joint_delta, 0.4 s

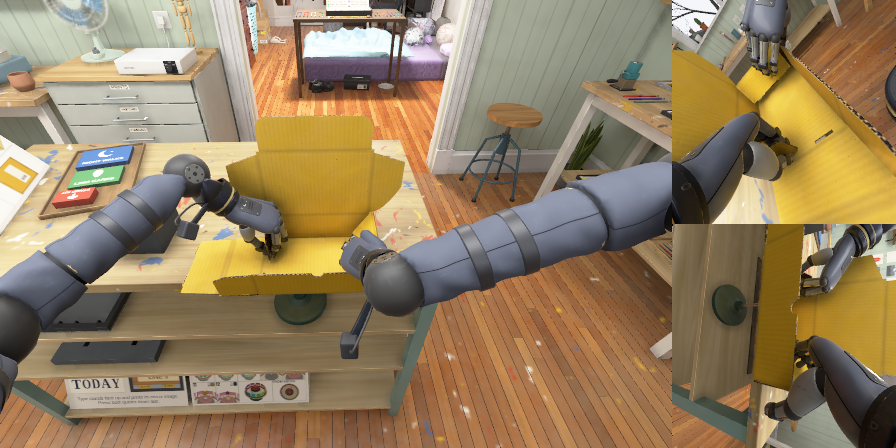R joints 100 27 -117 124 32 -77 53, 510 -84 48, 46 -47 -75, 69 72 -3, 74, tips 15 3 124, 21 91 125, 4 93 126, -13 91 122, -28 92 108. L joints 63 35 -58 77 93 -73 -59, 594 132 18, 12 -2 -99, -1 100 -2, 0, tips 16 -42 122, 21 -53 125, 4 -52 123, -12 -50 121, -24 -49 108. Torso joints 626. Base. Head -1 42. Camera 127 -2 505, 75 -1 -66, -2 -100 0

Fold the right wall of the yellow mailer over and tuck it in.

R537591481462578759342488t500510500i500495500m500497499r500497500l500495501 L489487489466497499484500t505463476i497524488m501510495r501504498l497500500 B500500500
